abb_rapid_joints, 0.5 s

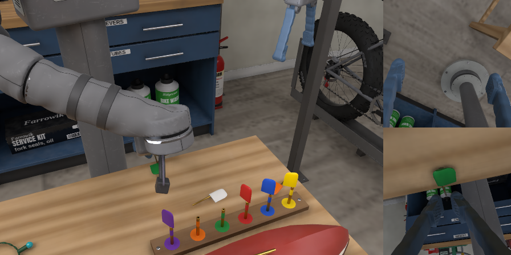R joints 76 13 -102 58 160 -110 96, 465 -28 24, -65 23 -73, -34 -94 0, 13. L joints 75 63 -65 103 130 -127 92, 506 379 194, 0 0 -100, 15 -99 0, 124. Camera 1018 -319 532, -66 48 -58, 59 81 0
T_ROB_R: MoveAbsJ [75.7,12.9,-101.6,58.0,160.4,-110.1,95.5], vmax, fine, tool0;
T_ROB_R: g_MoveTo 12.8;
T_ROB_L: MoveAbsJ [74.5,62.9,-65.5,102.7,130.5,-127.2,91.9], vmax, fine, tool0;
T_ROB_L: g_MoveTo 124.0;

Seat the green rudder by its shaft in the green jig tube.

T_ROB_R: MoveAbsJ [72.8,12.3,-98.2,56.1,157.5,-111.7,96.2], vmax, fine, tool0;
